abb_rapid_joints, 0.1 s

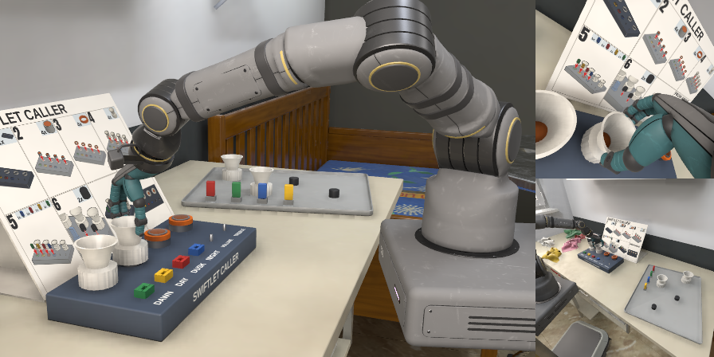R joints -56 57 -69 94 37 38 34, 574 3 103, -2 2 -100, 68 -73 -3, 47, tips 14 9 104, 20 70 105, 5 68 105. Torso joints 531. Base. Camera 314 853 395, 5 -97 -24, -100 -6 1
MoveAbsJ [-55.7,57.4,-68.5,93.8,36.7,38.1,34.0], vmax, fine, tool0;
g_MoveTo 47.3;
Set_thumb [13.6,9.1,104.4];
Set_index [20.2,69.7,105.3];
Set_middle [4.8,68.4,105.4];
Set_torso [531.4];
Set_base [0.0,0.0,0.0];

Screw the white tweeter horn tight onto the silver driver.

MoveAbsJ [-51.5,72.7,-77.0,74.0,35.0,67.5,70.9], vmax, fine, tool0;
g_MoveTo 34.1;
Set_thumb [13.6,14.1,104.4];
Set_index [19.2,67.7,105.3];
Set_middle [4.8,66.7,105.0];
